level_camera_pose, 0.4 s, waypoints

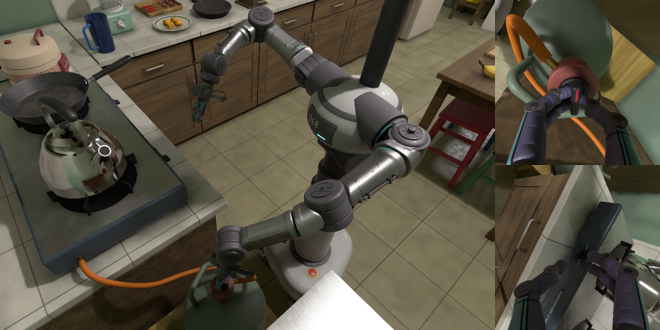R -146 582 742, -30 72 -62, -7 -67 -74, 20, tips 0 -16 95, 8 15 96, -8 15 96. L -55 764 318, -16 98 -7, -41 -13 -90, 3, tips 0 6 96, 8 -9 97, -8 -9 97. Camera 1527, 1 73 69, 100 -1 0
R464645435470572438493433426020t500500500i500500500m500500500 L486691329484598493459487410003t500500500i500500500m500500500

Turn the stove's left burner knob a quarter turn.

R459652433456555430483418446022t500499500i500501500m500501500 L486691329484599493442485420000t500470469i500530479m500529480
